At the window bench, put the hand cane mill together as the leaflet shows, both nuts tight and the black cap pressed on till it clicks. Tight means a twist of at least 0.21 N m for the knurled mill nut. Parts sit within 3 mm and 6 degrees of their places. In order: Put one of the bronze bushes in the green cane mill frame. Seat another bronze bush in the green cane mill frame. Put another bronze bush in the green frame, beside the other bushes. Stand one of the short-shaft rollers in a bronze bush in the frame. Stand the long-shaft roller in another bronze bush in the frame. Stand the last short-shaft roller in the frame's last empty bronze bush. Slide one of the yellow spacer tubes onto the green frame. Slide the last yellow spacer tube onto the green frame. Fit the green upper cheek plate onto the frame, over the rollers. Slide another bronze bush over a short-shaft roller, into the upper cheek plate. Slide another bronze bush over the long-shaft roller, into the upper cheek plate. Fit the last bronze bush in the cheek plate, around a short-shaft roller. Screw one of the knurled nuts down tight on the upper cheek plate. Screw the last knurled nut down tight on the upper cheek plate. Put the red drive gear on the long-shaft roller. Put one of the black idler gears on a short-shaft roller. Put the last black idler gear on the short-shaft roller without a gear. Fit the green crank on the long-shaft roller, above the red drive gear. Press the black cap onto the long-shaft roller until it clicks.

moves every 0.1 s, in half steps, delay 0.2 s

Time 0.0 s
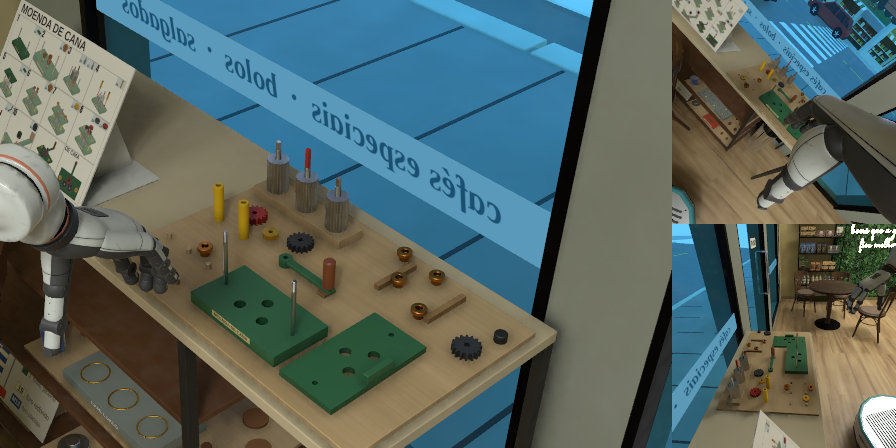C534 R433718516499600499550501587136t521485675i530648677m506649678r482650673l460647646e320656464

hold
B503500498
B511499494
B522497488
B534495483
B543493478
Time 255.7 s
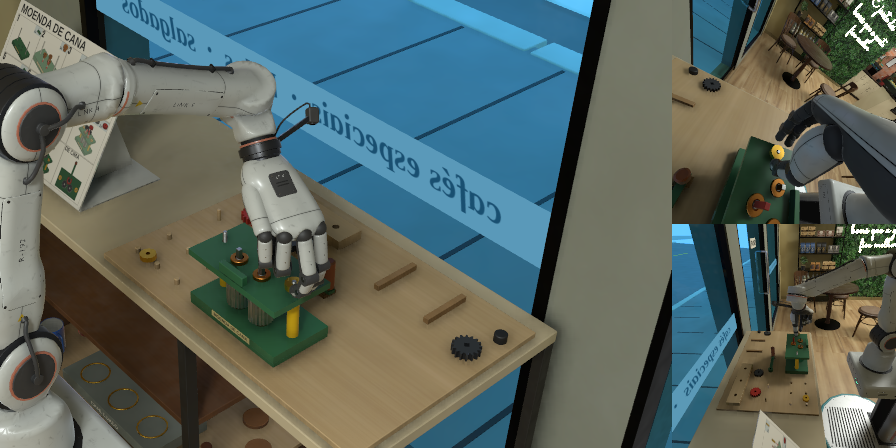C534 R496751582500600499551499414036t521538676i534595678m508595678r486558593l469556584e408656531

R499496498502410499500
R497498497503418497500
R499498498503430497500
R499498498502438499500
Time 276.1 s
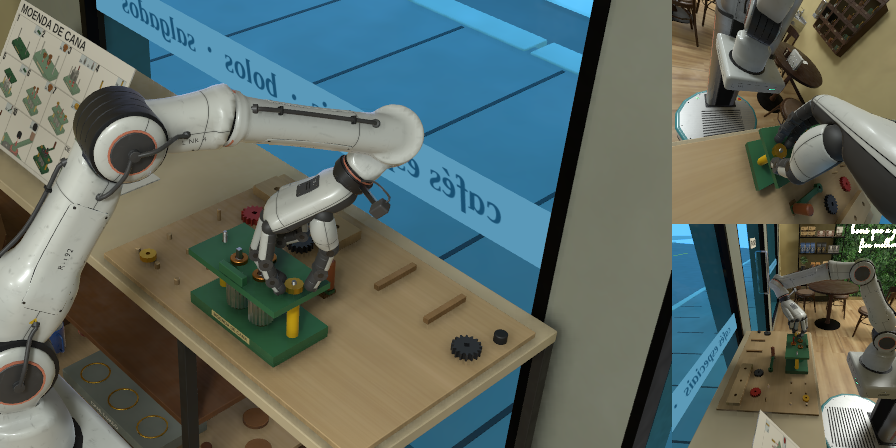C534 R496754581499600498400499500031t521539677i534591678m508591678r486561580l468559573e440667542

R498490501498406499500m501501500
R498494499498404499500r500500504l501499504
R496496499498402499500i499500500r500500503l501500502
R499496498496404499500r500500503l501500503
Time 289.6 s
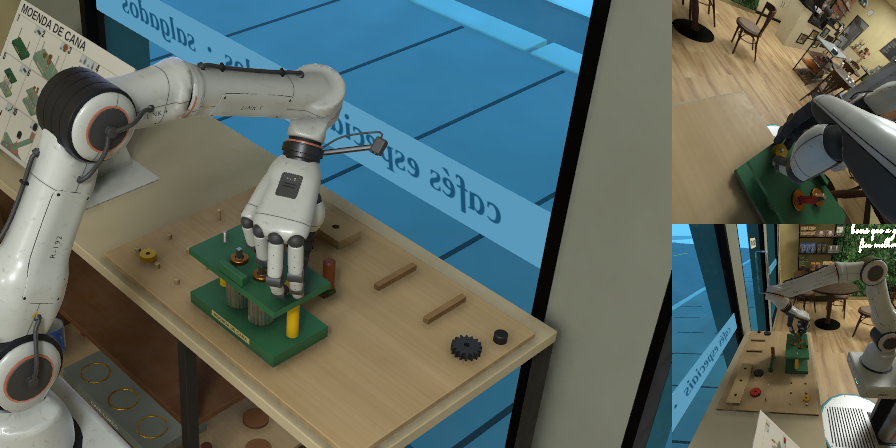C534 R496754582501600498466498406020t519545676i534585678m510587678r486560580l469559572e428664548

hold
R500498500500508500500
R500498500500514500500
R501498498500518500500
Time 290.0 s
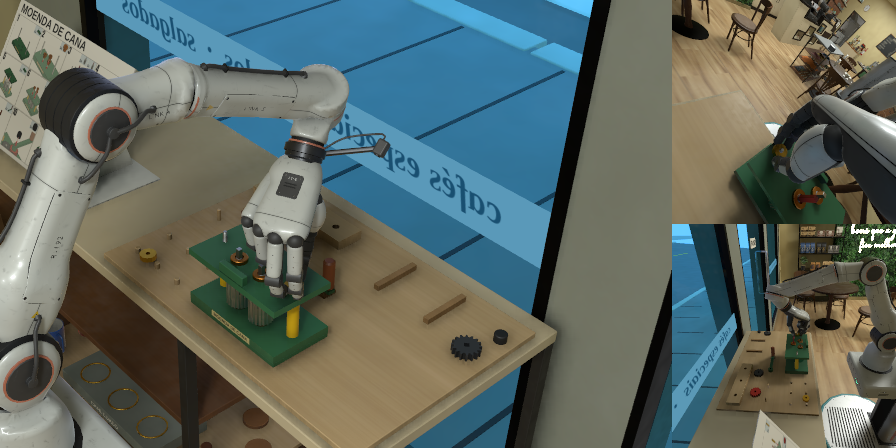C534 R496754582500600499464499407020t520545676i534585678m510587678r486560580l469559572e429664548

R501498498501518498500
hold
hold
R500498500500510500500t511530490
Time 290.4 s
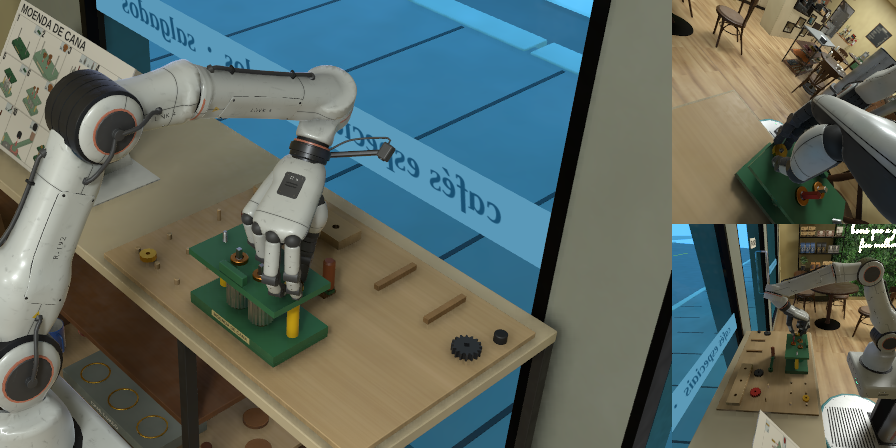C534 R496754582500600498455499411020t520545676i534584678m510587678r486560580l469559572e431665549

R500498500500516500500
R501498498502518501500
R501498498502518501500
R501498498500512500500
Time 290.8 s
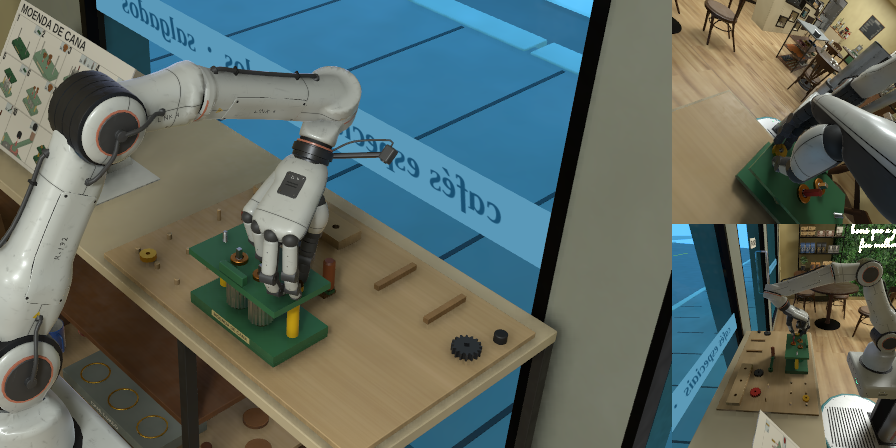C534 R496754582501600498449499414020t520545676i534585678m510587678r486560580l469559572e432665549

hold
hold
R498498499500510500500t512530490m498482491
R498498499500516500500
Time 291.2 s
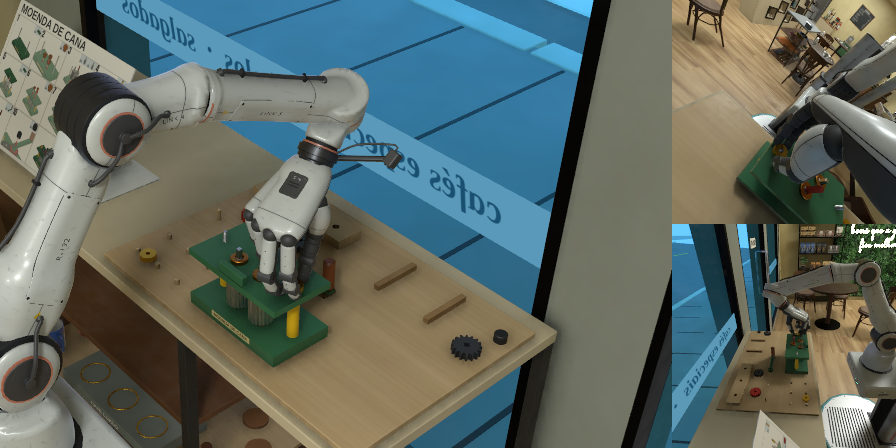C534 R496754582500600498443499418020t520544676i534584678m510587678r486560580l469559572e433666549

R498500499500518500500
R498498501500516500500t504528490m499481491
R498498501502512501500
hold
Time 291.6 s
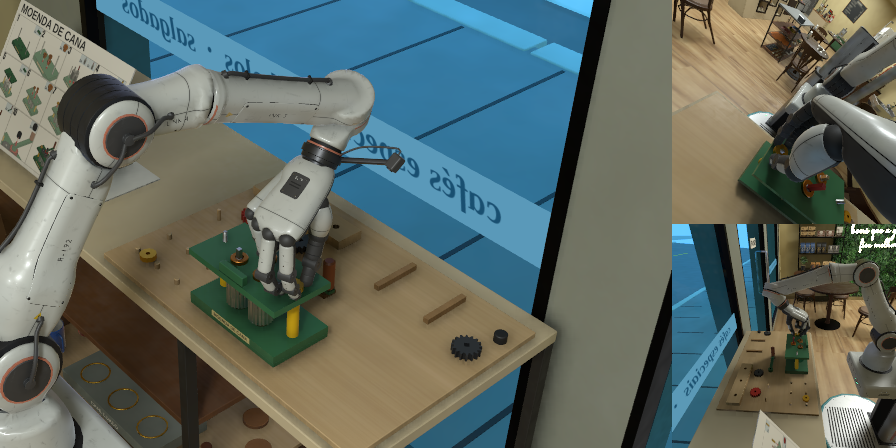C534 R497754581501600498437499423018t526545676i534583678m509587678r486560580l469559572e434666549

hold
R498498501500508500500t504528490
R498498499500514500500
R498498499500518500500
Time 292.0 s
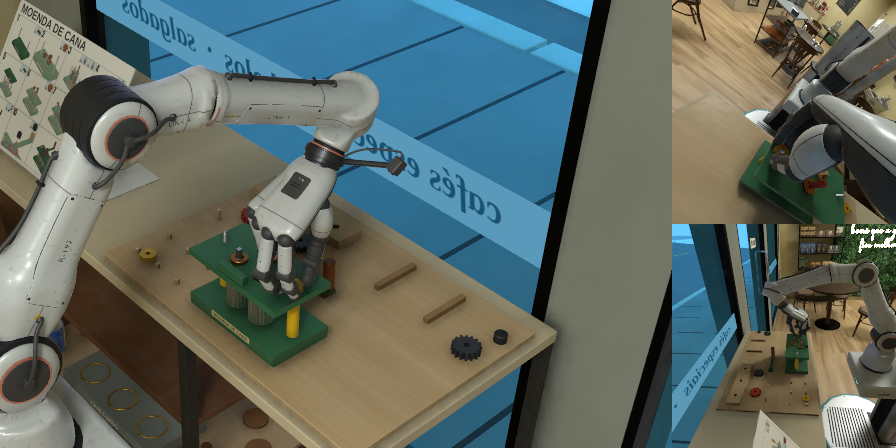C534 R497754581500600499433499426018t525546676i534583678m508587678r486560580l469559572e435667549

R498498499500518500500
R498498501t504528490i497487495
hold
R497498503502502501500t496524491
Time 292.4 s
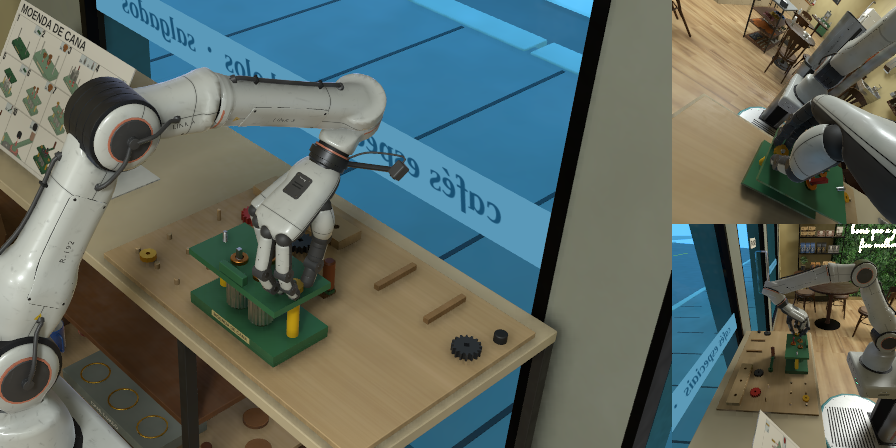C534 R497754581501600498426499433016t527547676i533581677m508587678r486560580l469559572e436667548

hold
Rt494524492m500480491
R496498505t495518494i498492497m500485493
R494496507t498506498i499497499m500495498
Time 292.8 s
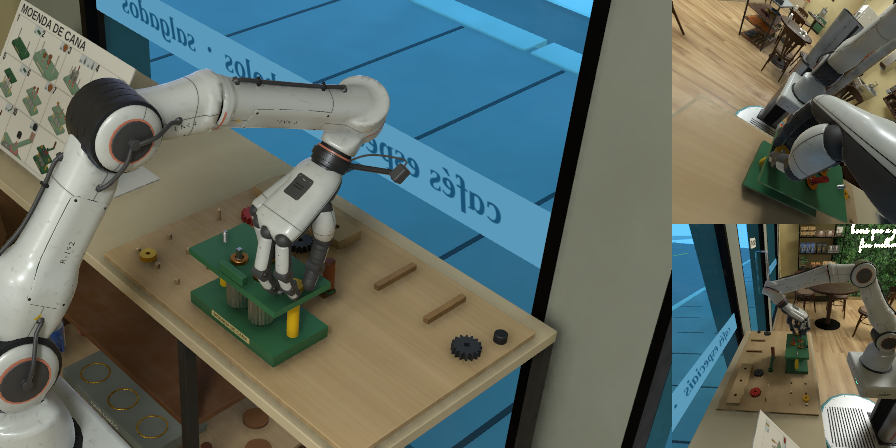C534 R497754581500600498424499434014t529548676i533581677m508587678r486560580l469559572e437667548

Rt501500500i500501500m499500500
R492496506t500499500i500501500m499501500
Rt500498500i500501500m500501500
R494498505t499498499i499500499m500502499
Rt497495500i499505499m500505500r500499502l500499502
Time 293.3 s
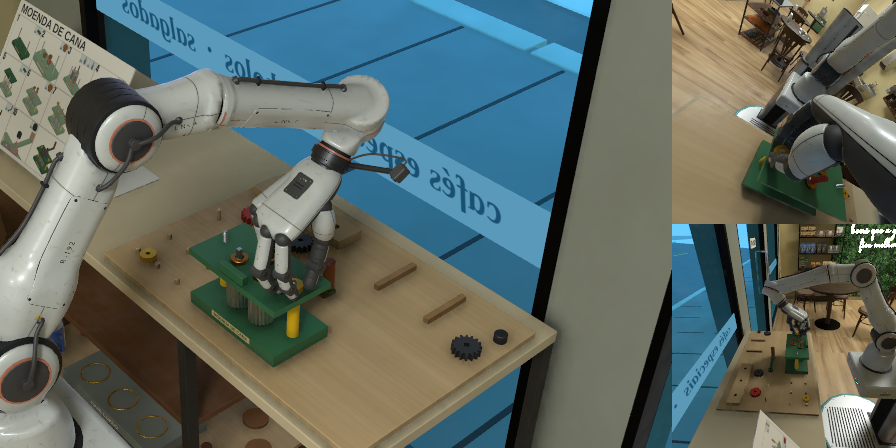C534 R497754581500600498424499435019t531547676i534584678m508589678r486560580l469559572e436667548

Rt493492500i499510499m500505500r500496504
Rt491491501i499510500r500498508l501497507
R499496498500496500500t494496501i500507500r500499506l501498504
R499492498500476500500t497500501i500501501m501501500r500500504l501497505
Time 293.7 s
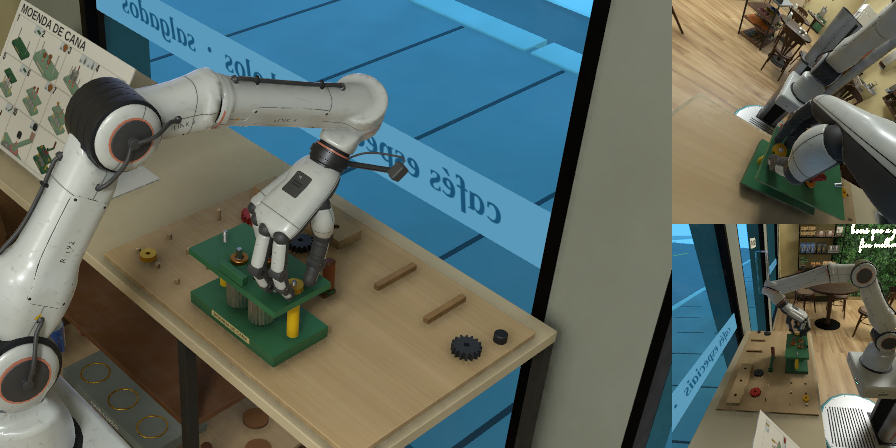C534 R496754582500600499424499435030t528541676i533590677m508593678r486559582l469558574e436667549

R496488499500452500500r500500503l501498504
R496490501500434500500r500500503
R498494499500426500500r500500503l501500503
R498498499499422498500i501499500r500500503
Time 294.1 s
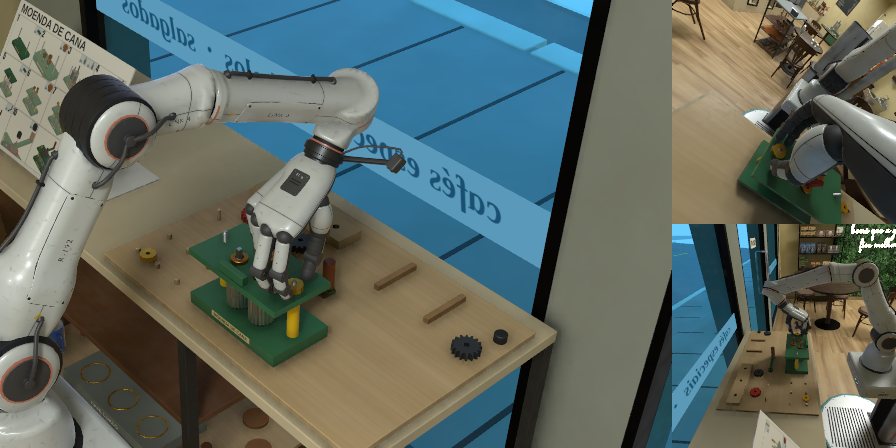C534 R496753582500600499437499422037t522537677i533596678m509595678r486557588l470555580e434666549

R498498499499424498500r500500503l500501502
R498500499498442499500
R499504498500464500500l500501501
R499506498501476498500
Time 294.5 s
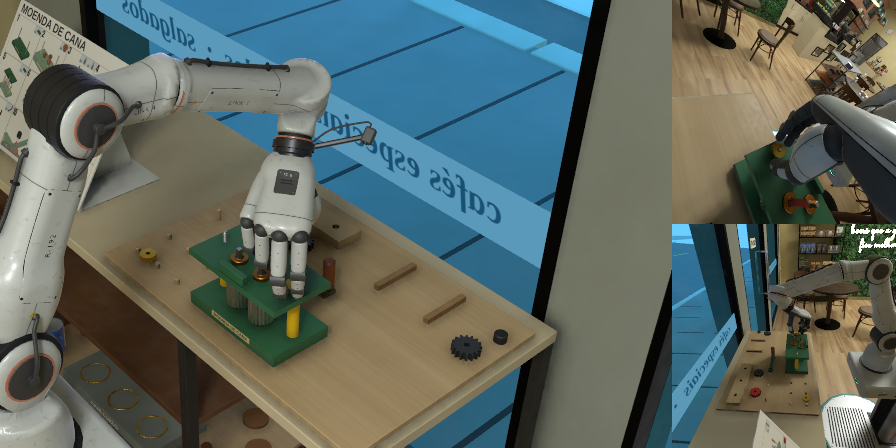C534 R496753582500600499490499401036t522538677i534595678m509595678r486557593l470555583e423661546

R499502498501482498500
R499500498500490500500
R501500498500496500500
hold
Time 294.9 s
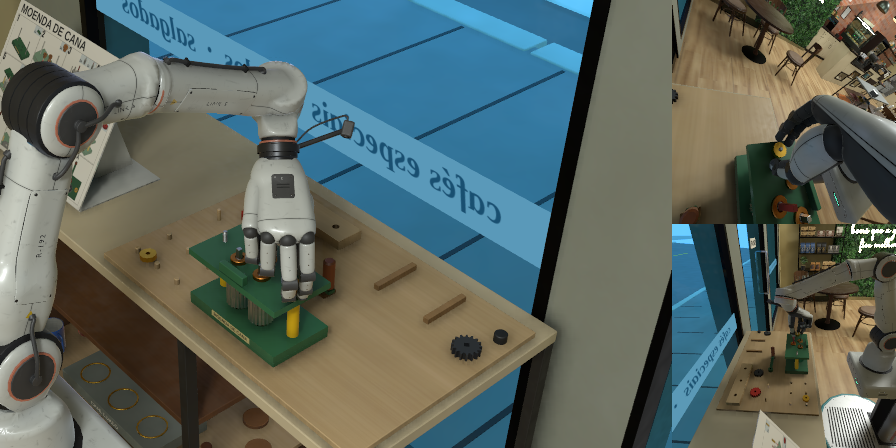C534 R496754582500600499510499401036t522538677i534595678m509595678r486557594l470556584e419659543

hold
hold
Rt500506500i500494500m500495500
R501500496
R501502496t500506500i500494500m500495500
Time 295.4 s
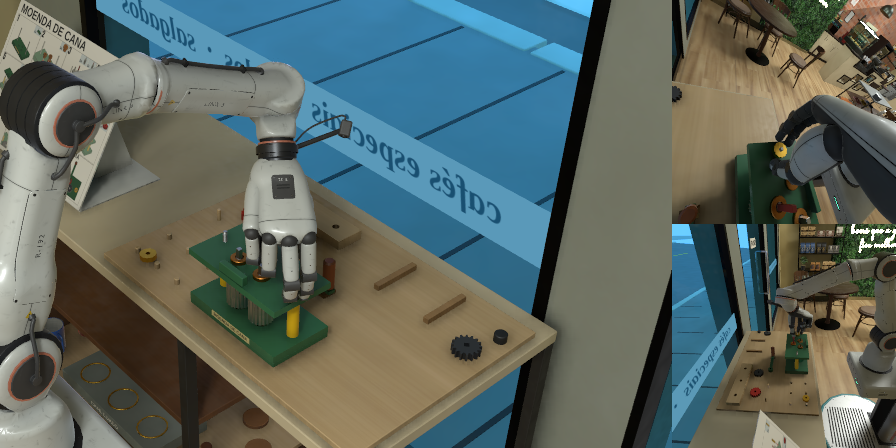C534 R496754582500600499513499401036t522538677i534595678m509595678r486557594l470556584e419659542

Rt500506500i500494500m500495500
Ri500494500m500495500
Rt500502499i499498499m500499499
Rt501513496i498494497m499495497r500500498l500500499
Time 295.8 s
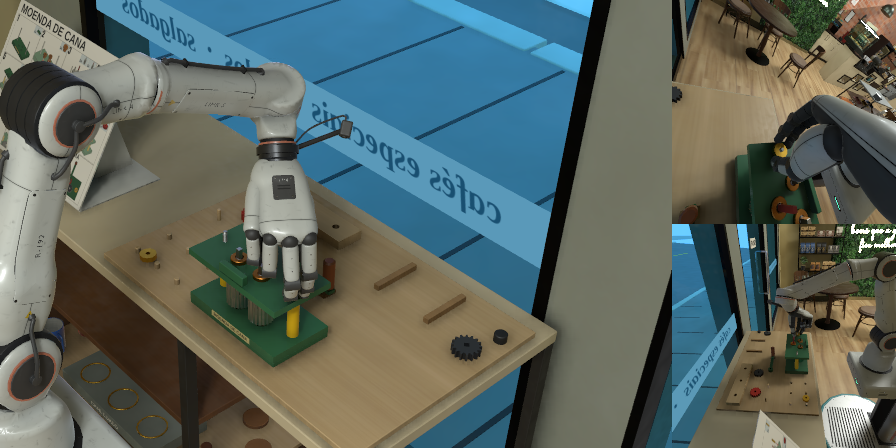C534 R496754582501600499514499401024t522544677i534588679m509590678r486557594l470556584e419659542

Rt502525491i497489495m499490495r500500496l501500496
Rt503533488i497484495m499486494r500500496l501501496
Rt503531489r500500496l501501496
Rr500500496l501501496
Rr500500496
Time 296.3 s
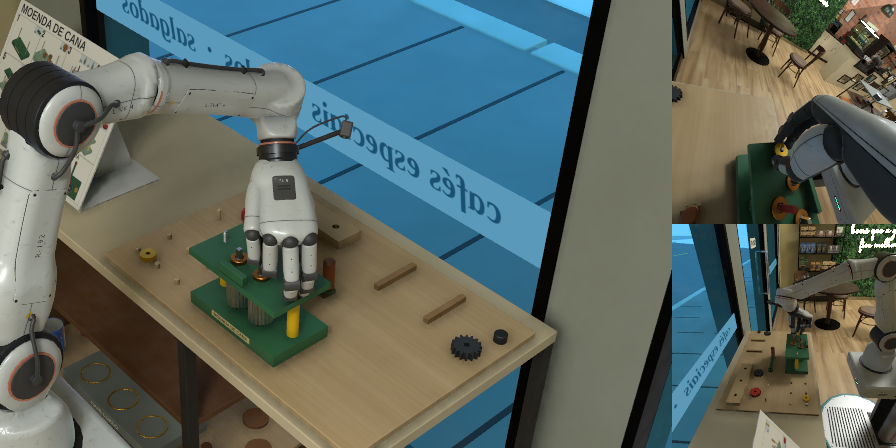C534 R496754582500600499514499401020t521546676i534587678m509588677r486557590l470556581e419659542

Rr500501496l500501497
Rr500501496l500501497
hold
R499498498500506500500r499501496l500501497
